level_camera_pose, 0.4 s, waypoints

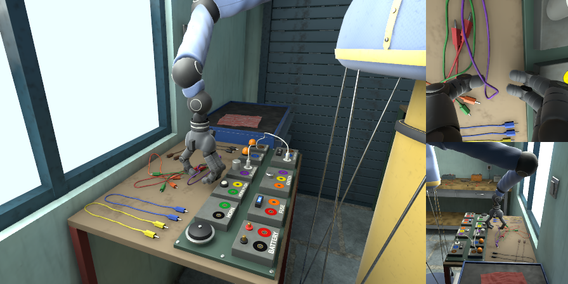R -39 429 769, 0 100 0, 82 0 -58, 41, tips 0 -33 160, 15 31 160, -15 29 160. Base. Camera 453, 0 36 93, 100 -1 0
R490607442500600500582500442041t500500500i500500500m500500500 B500500500

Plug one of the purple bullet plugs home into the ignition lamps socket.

R490588442500600500582500442040t500501500i500499500m500501500
